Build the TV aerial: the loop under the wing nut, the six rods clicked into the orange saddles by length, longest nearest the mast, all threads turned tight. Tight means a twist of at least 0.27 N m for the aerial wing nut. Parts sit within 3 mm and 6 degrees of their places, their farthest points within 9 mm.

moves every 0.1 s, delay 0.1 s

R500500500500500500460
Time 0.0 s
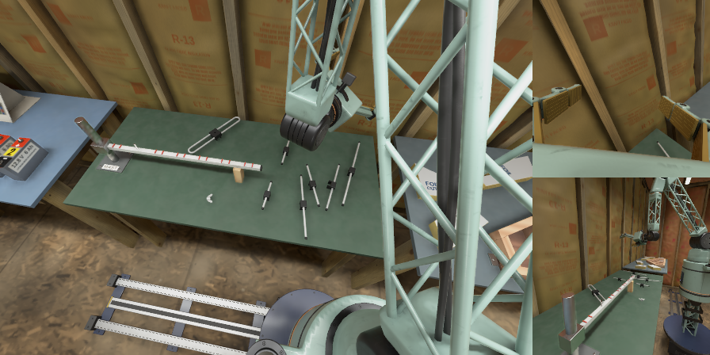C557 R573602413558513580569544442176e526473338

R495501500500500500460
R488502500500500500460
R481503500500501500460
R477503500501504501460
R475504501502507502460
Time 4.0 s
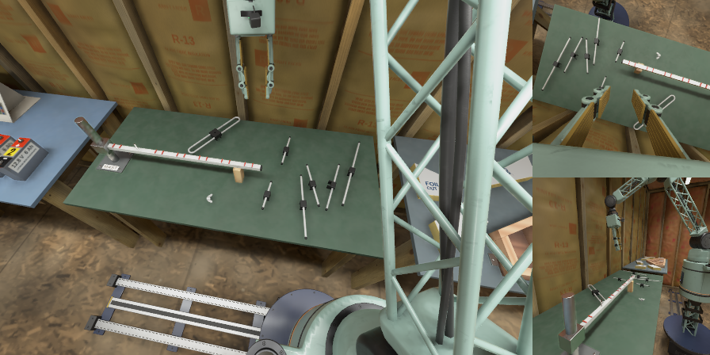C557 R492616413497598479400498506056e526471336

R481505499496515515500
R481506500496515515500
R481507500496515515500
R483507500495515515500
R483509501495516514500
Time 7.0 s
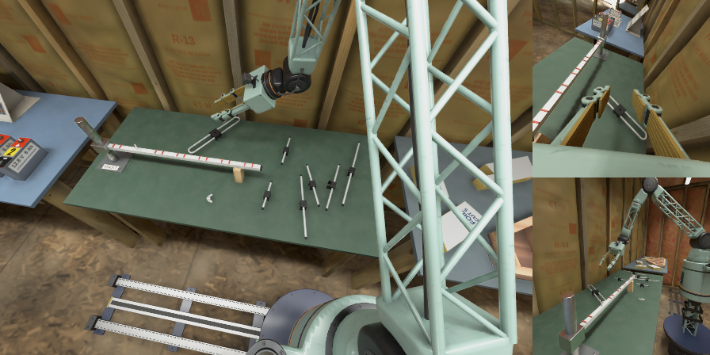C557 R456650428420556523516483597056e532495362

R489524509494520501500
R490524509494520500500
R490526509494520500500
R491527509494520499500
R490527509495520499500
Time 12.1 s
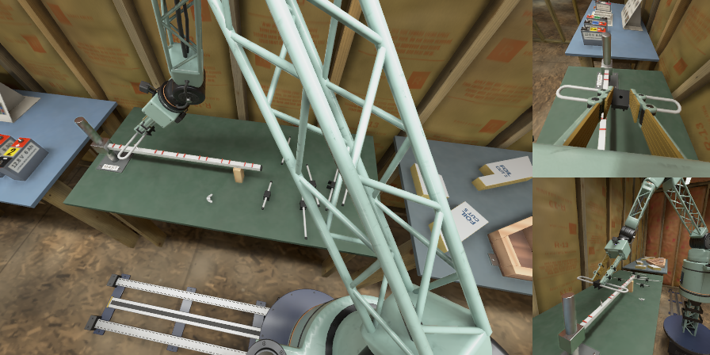C557 R386649404427566519526500597039e484492339

R470512481500491501500
R479515487500495501500
R489515494
R496513497500499501500
R500508499
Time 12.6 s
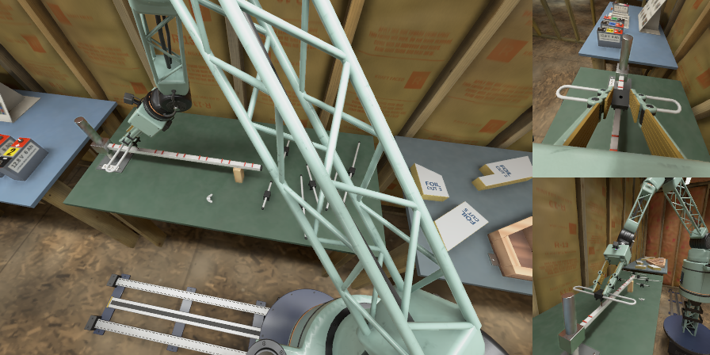C557 R376655398425565513517499599039e477499340

hold
hold
hold
R500500500
R500501500
R501503500500500501500
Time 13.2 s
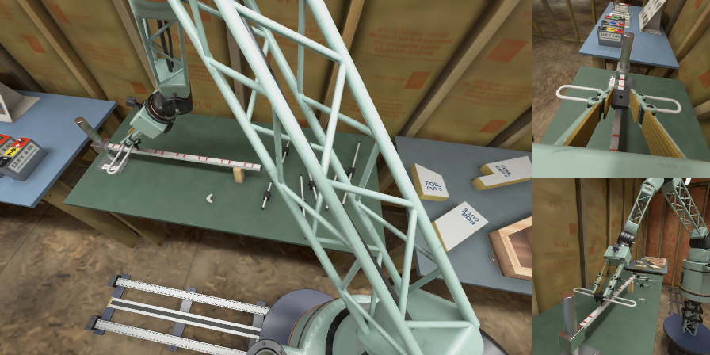C557 R376656398425565513517500599039e476499340

R500505500
R500506500
R500506499
R501506499
R501506500
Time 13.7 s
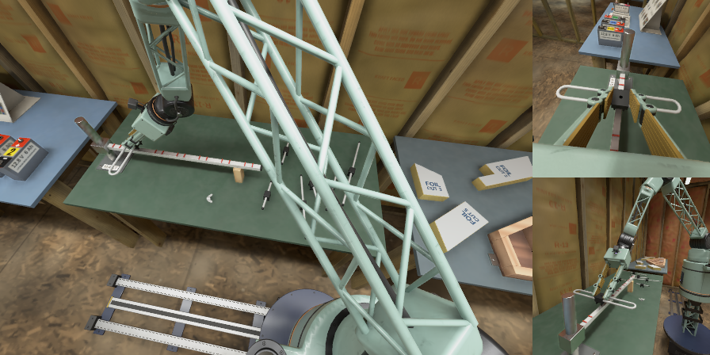C557 R376659398425564513517500599039e476502342

R500506500
R500506500
R500505500
R500505500
R500505500
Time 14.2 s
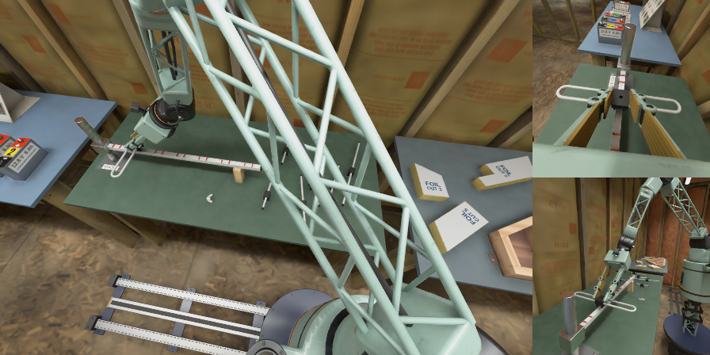C557 R376662398425564513517500599039e475504343

R500506500
R500506500
R500506500
R500506500
R500505500
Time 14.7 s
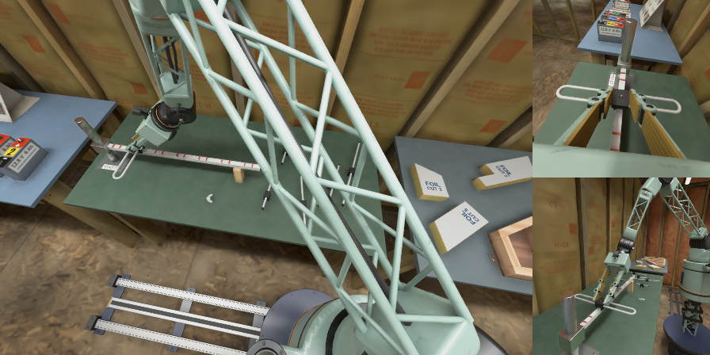C557 R376665398425564513517500599039e474506345

R500503500
hold
hold
R500500500
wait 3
R500500500500500500512
hold
hold
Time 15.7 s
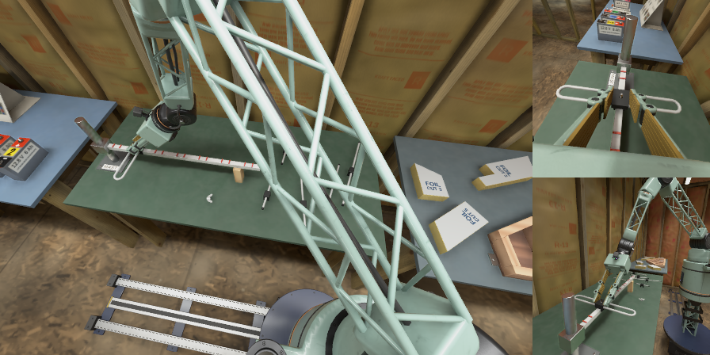C557 R376666398425564513517500599041e473506345

hold
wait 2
R502493499
R506485498
R513480495500499499500
R520482492499498499500
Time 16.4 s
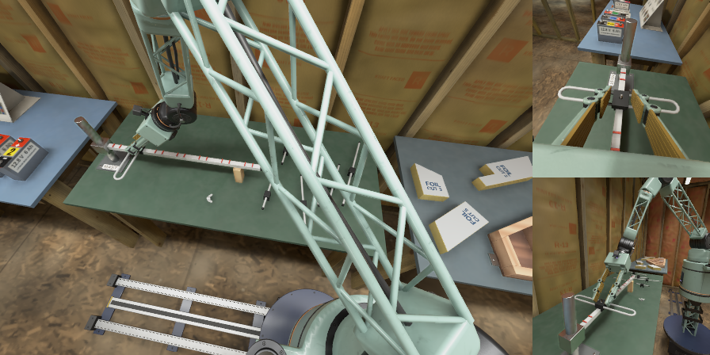C557 R378662398425564513517500599052e476502343

R530486485499497498500
R542490477499495498504
R548493473500494497500
R552497471499494496500
R552498470499494496500
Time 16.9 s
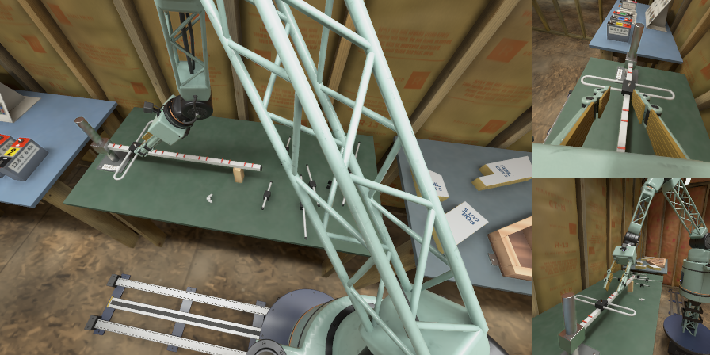C557 R397656388426567509511498599056e488491340

R553500470498493496500
R553504471498493496500
R553506471498493496500
R553510472498493496500
R553514473498493495500
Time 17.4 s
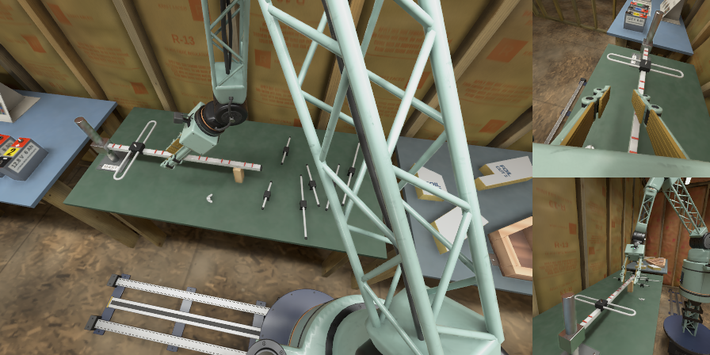C557 R421656375429570503503498600056e499485340

R552519475498493495500
R550523476499494496500
R544531479499494496500
R535536481498494496500
R521540486498495496500
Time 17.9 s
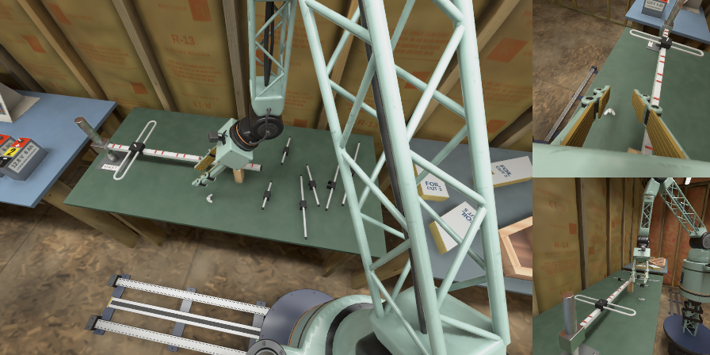C557 R447666362433574497493498600056e510487349

R509539491499496497500
R500531495499498497500
R498520498
R498509499
hold
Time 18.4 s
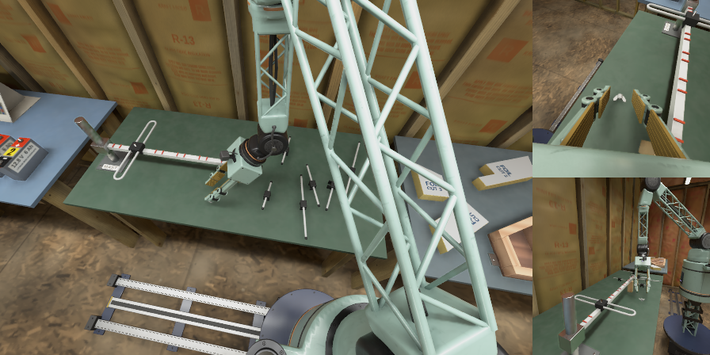C557 R452683358436576492488500599056e508501360

hold
hold
R499504500
R498508500501499500500
R496513500
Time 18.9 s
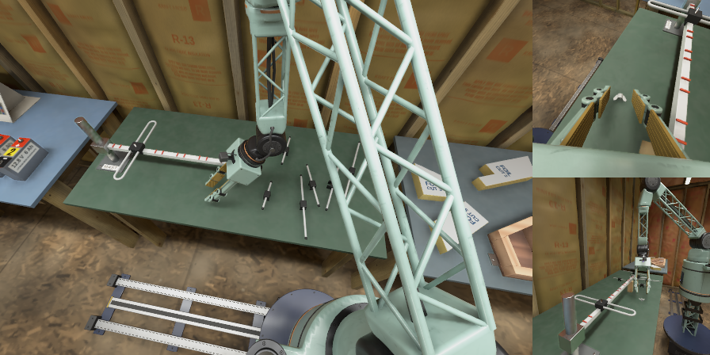C557 R451684358436577492488500599056e507501360

R496515499
R495516499
R496516500
R497512500
R499507500
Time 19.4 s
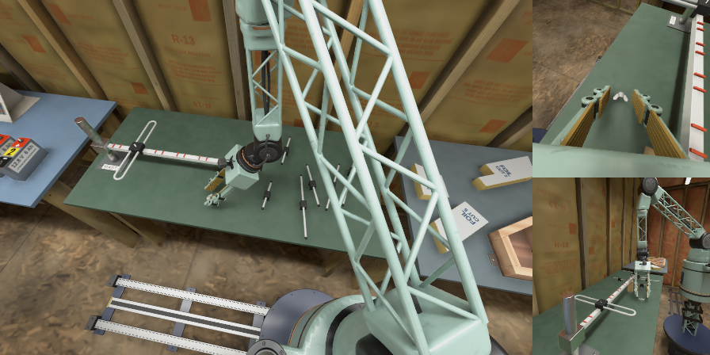C557 R449691358436576492487500599056e503509364

R500503500
hold
hold
R500500500500500500460
R500500500500500500460
